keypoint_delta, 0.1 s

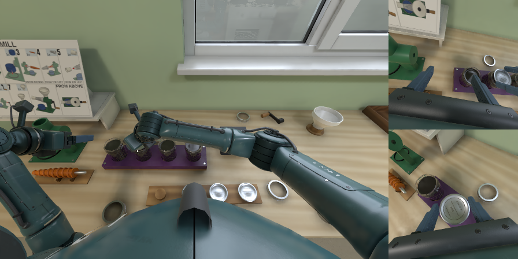R -211 436 350, -48 78 40, 64 0 77, 66. L -396 379 320, 8 72 69, 99 -1 -11, 86. Base. Head 0 47. Camera 564, 0 73 68, 100 0 0

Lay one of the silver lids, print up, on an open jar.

R499500500503500503497500495 L500500500 B500500500 E501500
